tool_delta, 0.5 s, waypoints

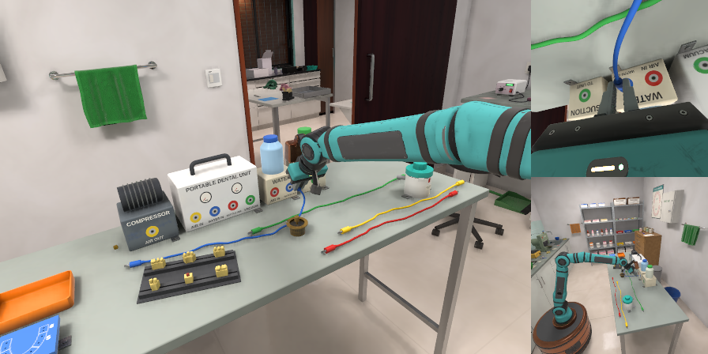R 71 431 909, -23 78 58, -93 0 -37, 13. Camera 496, -3 39 92, 100 8 0

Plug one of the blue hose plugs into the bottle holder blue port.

R503502510492498489487
